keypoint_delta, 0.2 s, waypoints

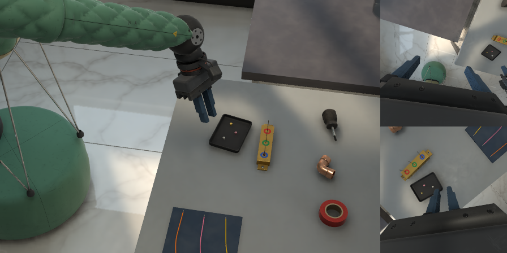R 36 1073 1044, 26 93 -27, -64 -5 -77, 18. L 129 883 1412, 0 100 0, -12 0 -99, 110. Camera 1988, 0 73 68, 100 1 0

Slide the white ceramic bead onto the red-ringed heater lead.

R527541520513490482507493488 L500499500499500499499500499
